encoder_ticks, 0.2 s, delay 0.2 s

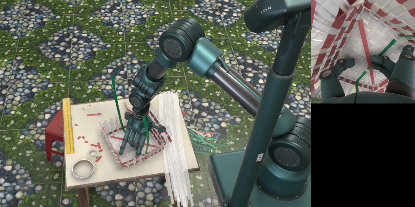R joints -45 59 103 -3 18 -98, 400 408 6, -4 4 -100, -80 59 5, 39, tips 0 -30 128, 35 99 133, 12 27 130, -12 27 130, -35 99 133. Camera -636 563 1339, 67 -14 -73, -18 -98 2
1535,2719,3223,2011,2251,938,39,0,-30,128,35,99,133,12,27,130,-12,27,130,-35,99,133

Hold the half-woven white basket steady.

1535,2719,3223,2011,2250,938,15,0,-18,128,35,103,129,12,16,130,-12,16,130,-35,103,129
